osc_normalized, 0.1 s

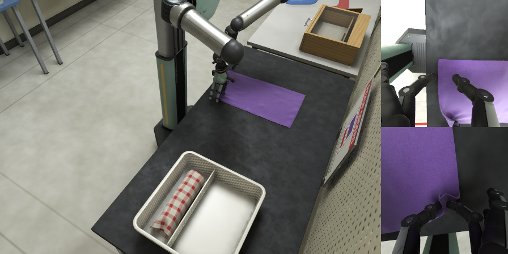R 297 -105 38, 14 0 -99, -11 -99 -2, 6, tips 0 -13 144, 23 87 140, 0 10 145, -23 87 141. L 242 110 59, 7 1 -100, 100 0 7, 30, tips 0 25 145, 23 -102 129, 0 -23 146, -23 -102 129. Base. Camera 756 -1247 1147, -33 56 -76, 86 51 0

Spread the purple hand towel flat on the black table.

[-0.001, 0.001, 0.020, 0.000, 0.000, 0.000, 0.49, 0.000, -0.007, -0.001, 0.000, 0.013, -0.014, 0.000, 0.006, 0.000, 0.000, 0.025, -0.019, 0.003, 0.001, 0.052, 0.000, 0.034, -0.028, 0.52, 0.000, 0.000, 0.000, 0.000, 0.000, 0.000, 0.000, 0.000, 0.000, 0.000, 0.000, 0.000, 0.000, 0.000, 0.000]
